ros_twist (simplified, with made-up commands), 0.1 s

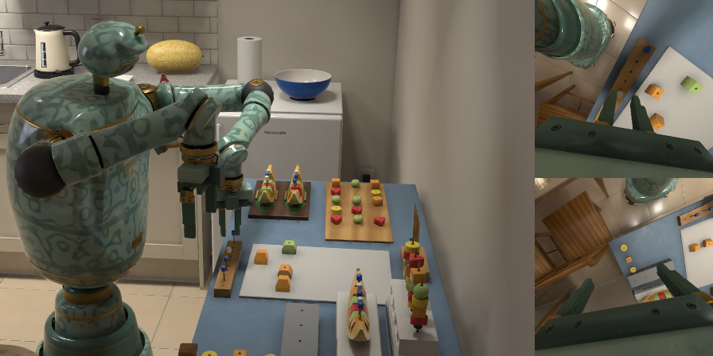R 454 -344 1129, 0 0 -100, 0 100 0, 110. L 380 70 904, 0 1 -100, 90 44 0, 25. Base. Camera 901 -1559 1721, -23 90 -37, 97 25 1

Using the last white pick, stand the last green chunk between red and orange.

right_twist: {linear: {x: 0.000, y: 0.000, z: 0.000}, angular: {x: 0.00, y: 0.00, z: 0.00}}
right_gripper: {position: 0.110}
left_twist: {linear: {x: 0.001, y: -0.032, z: -0.057}, angular: {x: 0.00, y: 0.00, z: -0.26}}
left_gripper: {position: 0.025}
cmd_vel: {linear: {x: 0.000, y: 0.000}, angular: {z: 0.00}}
